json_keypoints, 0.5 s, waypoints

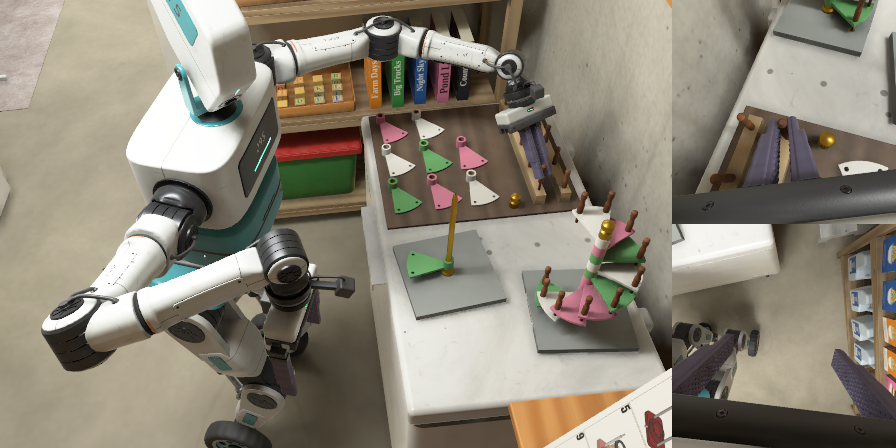R 338 -380 254, 0 0 -100, 0 -100 0, 128. L 708 285 98, 42 -44 -79, -72 -69 0, 11. Base. Camera 603 -910 1248, -21 62 -76, 96 26 -6
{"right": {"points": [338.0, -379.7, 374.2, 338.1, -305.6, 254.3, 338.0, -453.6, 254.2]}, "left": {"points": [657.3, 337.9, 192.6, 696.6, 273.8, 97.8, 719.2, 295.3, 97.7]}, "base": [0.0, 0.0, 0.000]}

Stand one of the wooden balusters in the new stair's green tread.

{"left": {"points": [622.7, 301.5, 227.4, 656.6, 234.1, 133.1, 677.9, 250.3, 133.0]}}
